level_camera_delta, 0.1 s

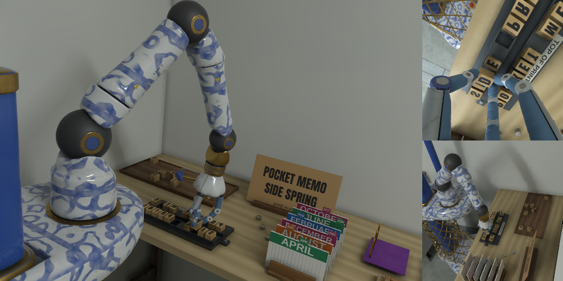R 27 554 992, -15 99 1, 53 7 85, 21, tips 0 -34 147, 10 5 148, -8 6 147. Base. Camera 611, 3 30 95, 99 -10 0

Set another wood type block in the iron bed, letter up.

R499507501500501501485t500510497i500494499m500495499 B500500500
